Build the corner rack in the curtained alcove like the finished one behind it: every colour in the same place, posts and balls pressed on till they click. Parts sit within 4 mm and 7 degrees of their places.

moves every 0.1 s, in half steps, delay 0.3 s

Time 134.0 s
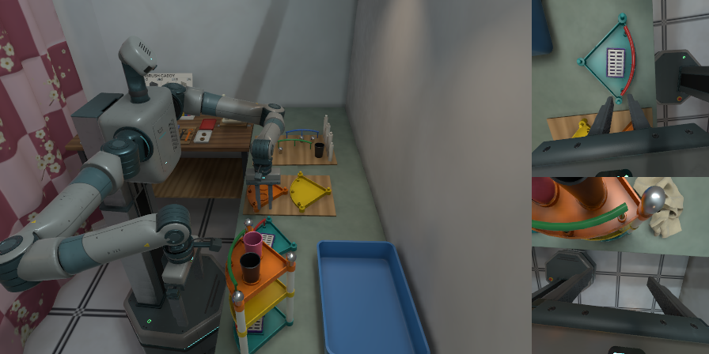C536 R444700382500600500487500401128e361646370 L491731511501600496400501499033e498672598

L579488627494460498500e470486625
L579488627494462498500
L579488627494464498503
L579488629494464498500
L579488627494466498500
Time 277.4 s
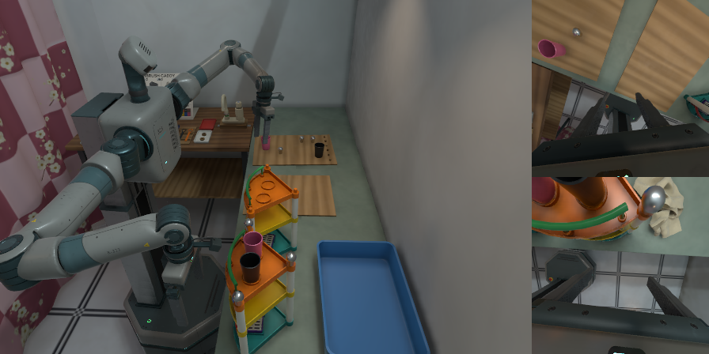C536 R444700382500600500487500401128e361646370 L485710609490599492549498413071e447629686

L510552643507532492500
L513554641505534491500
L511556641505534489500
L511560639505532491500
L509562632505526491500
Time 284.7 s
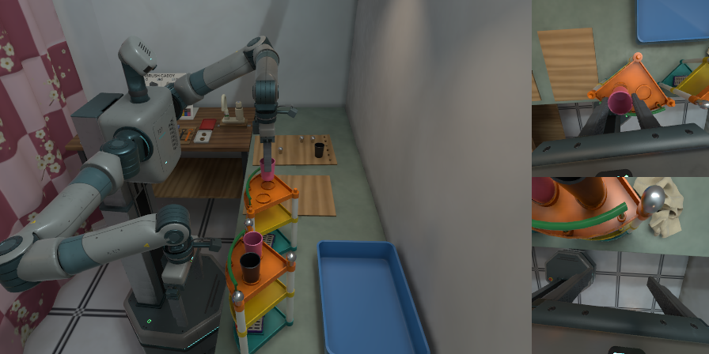C536 R444700381500600500487500401128e361646370 L494672495500600500504500400052e487599581

hold
hold
hold
L499514504
L498530501
L498542501
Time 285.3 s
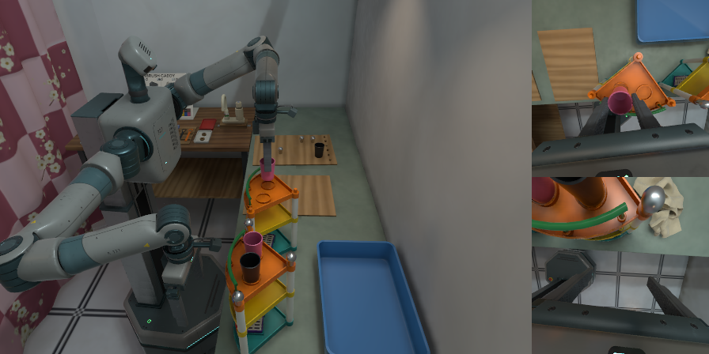C536 R444700381500600500487500401128e361646370 L494672496500600500504500400052e487599581

L498540501
L498534501
L498526501
L497518503
hold
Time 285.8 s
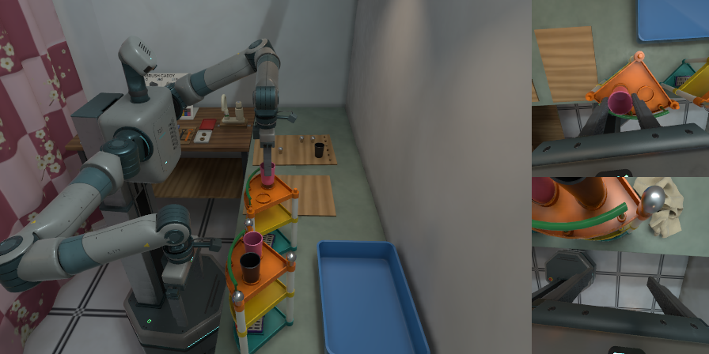C536 R444700381500600500487500401128e361646370 L494677496500600500504500400052e489602581

hold
hold
L499500502498500499513
hold
hold
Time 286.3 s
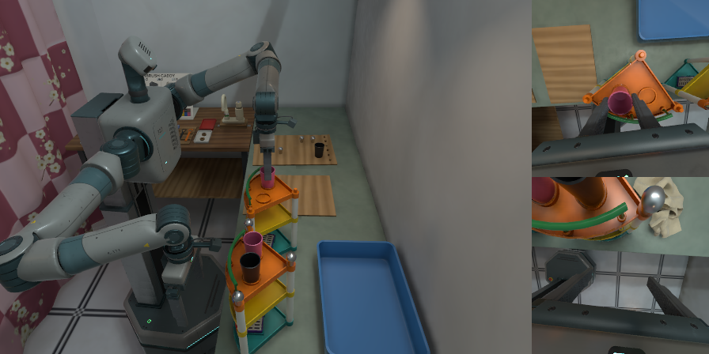C536 R444700381500600500487500401128e361646370 L493681496500600500504500400052e490604581

L499498504500500500500
L497492503
L497468503e492484493
L498442508e486470498
L509424532e485464523
L523424563500500500503e491470552
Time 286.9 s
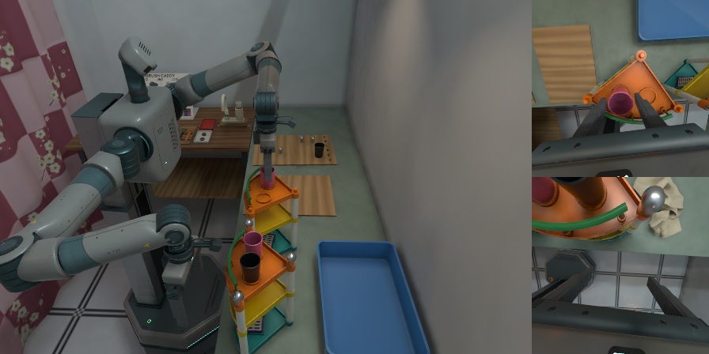C536 R444700381500600500487500401128e361646370 L494681496500600499504499400065e490604581

L541452595e501486584
L551488619500498500500
L556522629
L557542631
L556552629
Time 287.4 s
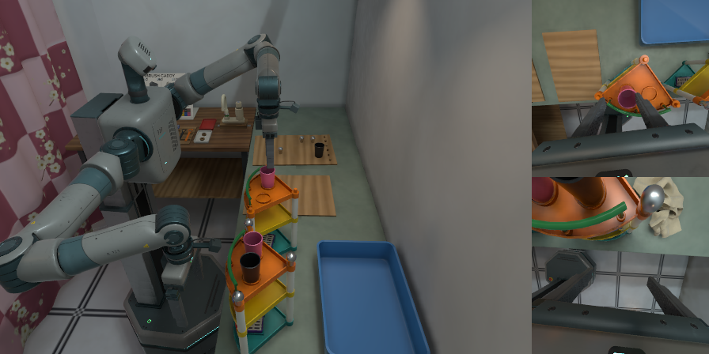C536 R444700381500600500487500401128e361646370 L497669502500600500504500400068e488598588

L554558628502498501503e505544606
L554560628e499544604
L554562628e496544601
L554562628
L554562628
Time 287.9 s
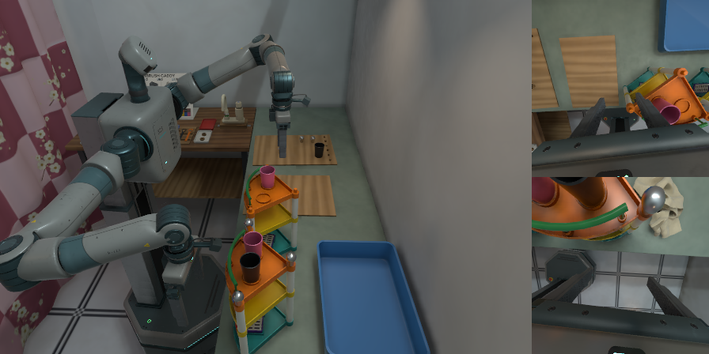C536 R444700382500600500487500401128e361646370 L508677527500600499505499400071e490605611

L555562626501498498500
L555564626
L555564626e480550582
L555564626e478546575
L555562626e475542572
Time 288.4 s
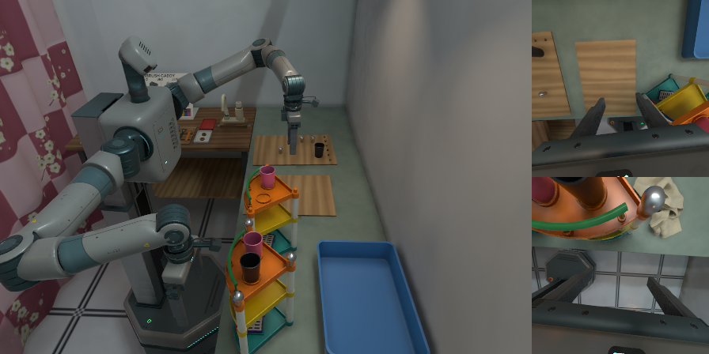C536 R444700382500600500487500401128e360646370 L519689552500600500506500400071e488614632

L555562626500498500500
L554562628
L554564628
L555564626e477544550
L555562626501498498500e482540539
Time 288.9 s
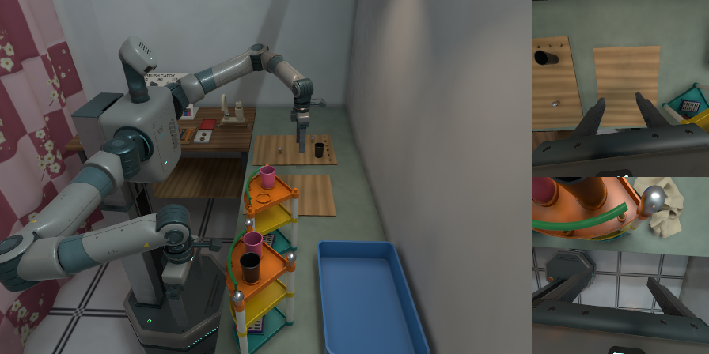C536 R444700381500600500487500401128e360646370 L530702577500600499507500400071e483624648

L555562626e484536533
L554562628
L555562626501498498500
L554564628
L555564626
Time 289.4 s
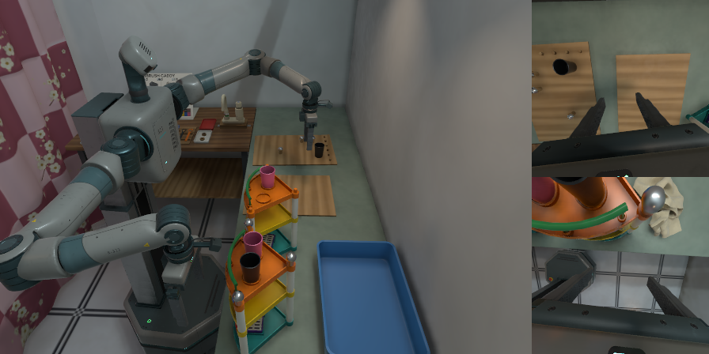C536 R444700382500600500487500401128e360646370 L541714601499600499508499400071e479633658

L555564626502498499500
L555562625e512540489
L552560621
L546552607501498498500
L535542585
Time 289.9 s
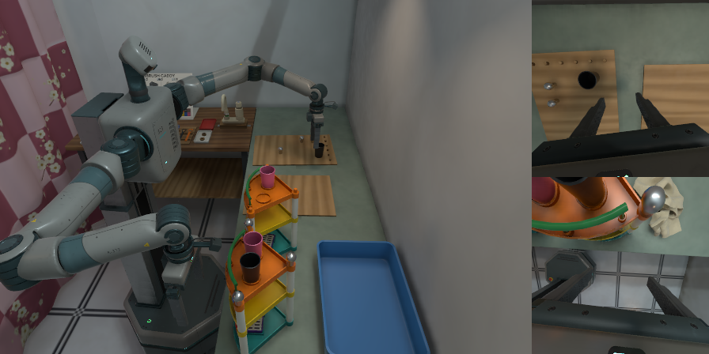C536 R444700382500600500487500401128e360646370 L552727626499600499509499400071e477642662

L524524555
hold
L504502509
hold
hold
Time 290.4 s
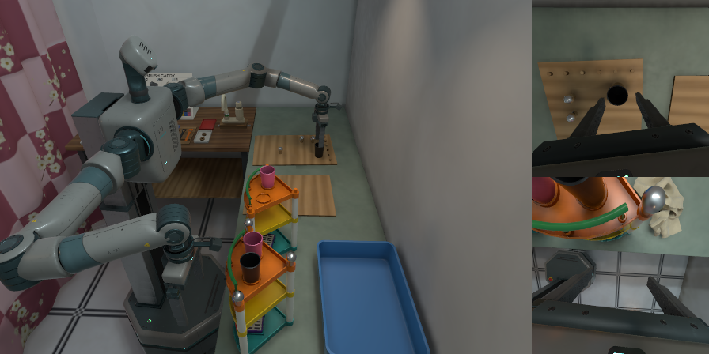C536 R444700382500600500487500401128e360646370 L561737646500600499510499400071e479649659

hold
hold
L498498499
L499498498
hold
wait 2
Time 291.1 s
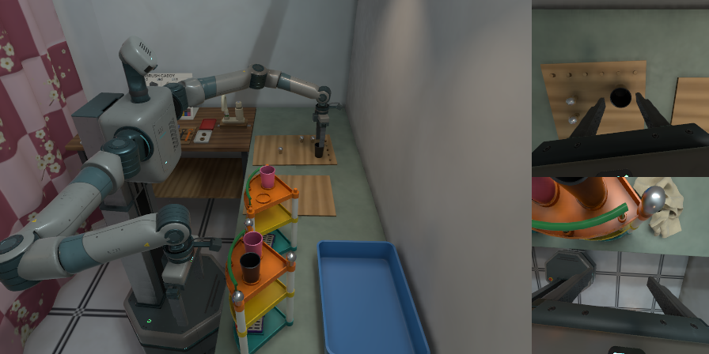C536 R444700382500600500487500401128e360646370 L562738647500600500510500400071e480650659

hold
L498516501
L498532501
L498544501
L499544502
L498532501
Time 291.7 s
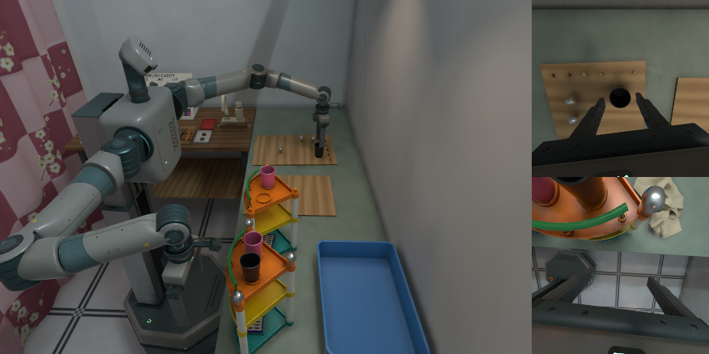C536 R444700382500600500487500401128e360646370 L562738646500600500510500400071e480650658

hold
L498506501
hold
L498500501500500500479
L498498499
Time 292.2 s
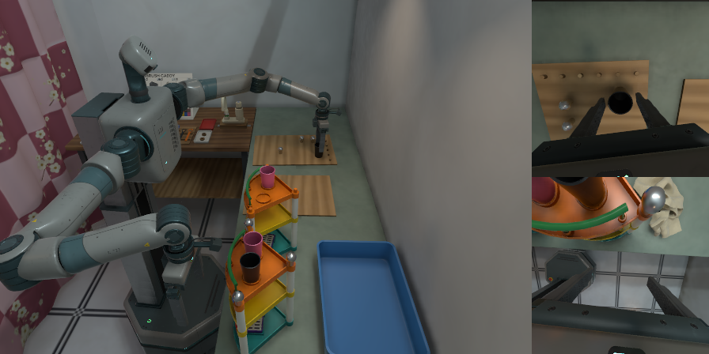C536 R444700382500600500487500401128e360646370 L562746647500600500510500400071e480654657

hold
hold
hold
hold
L498470501
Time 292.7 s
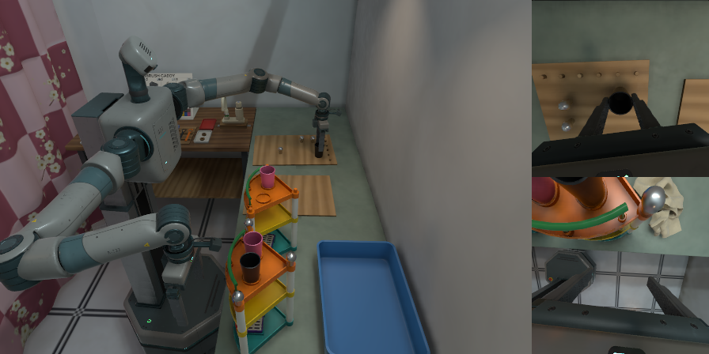C536 R444700382500600500487500401128e360646370 L562746647500600500510500400053e481654657

L498440499e501466502
L494400492
L487376480
L479366458
L470370437e488432511
L460382415500496500500e492434506
L454396401499490502500e492436500
